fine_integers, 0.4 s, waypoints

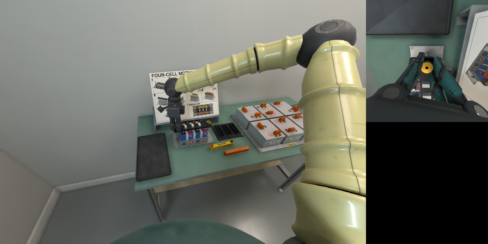R 687 -61 124, 0 0 -100, 97 -23 0, 22. Base. Camera 134 -14 627, 75 -12 -65, -16 -99 0
68708,-6130,12425,24627,19460,25,2200,0,0,0

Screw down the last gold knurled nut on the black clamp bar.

68393,-6303,12403,30493,7140,-44,0,-1,0,-3
